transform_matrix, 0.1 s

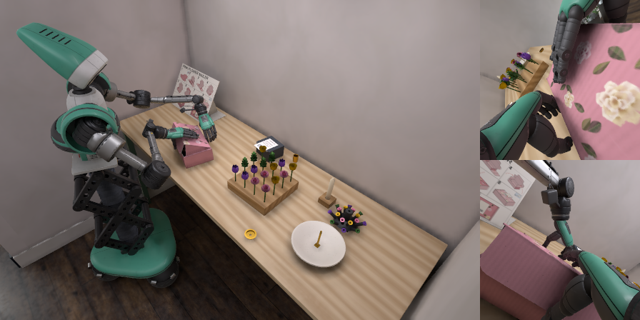R 413 20 102, 38 7 -92, 92 4 38, 96, tips 16 -15 122, 23 123 115, 3 128 124, -14 116 119, -33 113 96. L 552 54 70, 13 1 -99, 4 100 2, 50, tips 15 -14 124, 21 -79 125, 4 -79 125, -12 -80 122, -28 -82 109. Base. Camera 212 -1274 1026, 29 71 -64, 92 -38 -1
right matrix: -0.060 0.924 0.378 0.413 0.997 0.037 0.068 0.020 0.049 0.381 -0.923 0.102; gripper: 0.096; thumb: 0.016 -0.015 0.122; index: 0.023 0.123 0.115; middle: 0.003 0.128 0.124; ring: -0.014 0.116 0.119; little: -0.033 0.113 0.096
left matrix: -0.991 0.037 0.125 0.552 0.039 0.999 0.015 0.054 -0.125 0.020 -0.992 0.070; gripper: 0.050; thumb: 0.015 -0.014 0.124; index: 0.021 -0.079 0.125; middle: 0.004 -0.079 0.125; ring: -0.012 -0.080 0.122; little: -0.028 -0.082 0.109
base: 0.000 0.000 0.000

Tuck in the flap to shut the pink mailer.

right matrix: -0.058 0.924 0.379 0.414 0.997 0.035 0.067 0.020 0.049 0.382 -0.923 0.103; thumb: 0.015 -0.010 0.124; index: 0.022 0.105 0.123; middle: 0.003 0.121 0.127; ring: -0.013 0.104 0.123; little: -0.030 0.103 0.103
left matrix: -0.991 0.043 0.126 0.551 0.045 0.999 0.013 0.054 -0.126 0.018 -0.992 0.071; index: 0.022 -0.079 0.125; ring: -0.013 -0.081 0.122
